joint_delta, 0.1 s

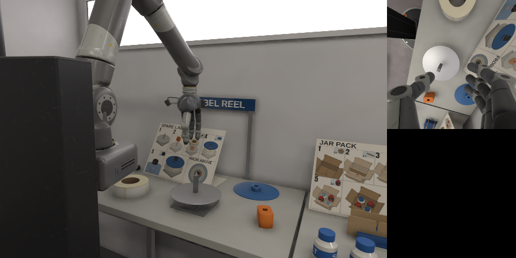R joints 9 15 -12 118 -10 56 -44, 485 -154 273, 0 1 -100, 100 9 0, 73, tips 0 -52 176, 30 44 178, 0 44 178, -30 44 178. Torso joints 916. Base. Camera -520 -443 484, 95 25 -17, 26 -96 2

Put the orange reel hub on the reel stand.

R540527464511540454555489t500509499i500494499m500494499r500494499
